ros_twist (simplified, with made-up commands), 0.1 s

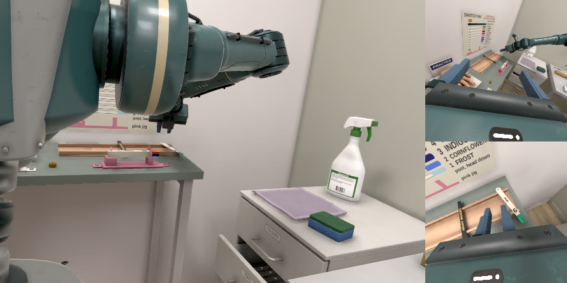R 626 -370 93, 75 -8 -66, -10 -99 0, 22. L 416 115 272, 53 -83 -18, -84 -54 4, 110. Camera -452 -138 318, 91 -34 -22, -32 -94 13

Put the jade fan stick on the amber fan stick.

right_twist: {linear: {x: 0.050, y: -0.060, z: -0.034}, angular: {x: 0.00, y: 0.05, z: 0.52}}
right_gripper: {position: 0.022}
left_twist: {linear: {x: 0.000, y: 0.000, z: 0.000}, angular: {x: 0.00, y: 0.00, z: 0.00}}
left_gripper: {position: 0.110}
